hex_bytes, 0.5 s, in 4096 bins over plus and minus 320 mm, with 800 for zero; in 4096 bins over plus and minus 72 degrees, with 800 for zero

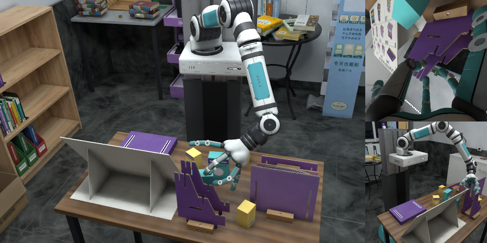R 40 854 995, -79 57 -23, 6 -30 -95, 43, tips 0 -10 147, 110 -36 130, 23 32 146, -23 32 146, -110 -36 130. Base. Camera 1035, -3 54 84, 100 6 0

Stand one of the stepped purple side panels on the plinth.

802777908805803808BAF800800800800800800800800800800800800800800800800800800
